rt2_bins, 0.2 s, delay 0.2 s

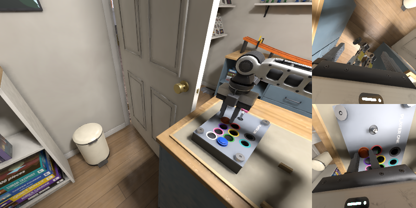R 388 -414 78, 0 0 -100, -91 -41 0, 29. L 250 359 195, 0 0 -100, 71 -70 0, 110. Base. Camera 122 -29 417, 76 -27 -59, -34 -94 0

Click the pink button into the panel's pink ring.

0 132 117 148 128 128 128 188 128 128 128 128 128 128 0 128 128 128
